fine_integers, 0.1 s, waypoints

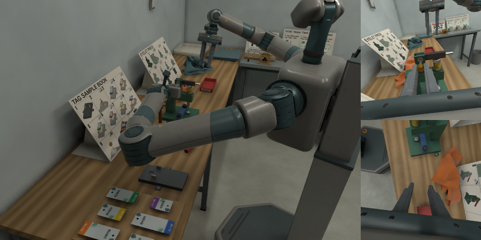R 651 -281 230, -1 26 -97, 100 3 0, 40. L 623 29 203, 34 -90 -25, -94 -35 0, 17. Base. Camera -134 1020 751, 51 -70 -51, -80 -60 3
65103,-28100,22952,-20474,-21131,-2729,3960,62288,2858,20333,16892,-11686,13055,1673,0,0,0

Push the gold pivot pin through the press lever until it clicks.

65100,-28161,22938,-20566,-21040,-2803,3960,62381,2413,20354,16877,-11675,13073,0,0,-3,-3
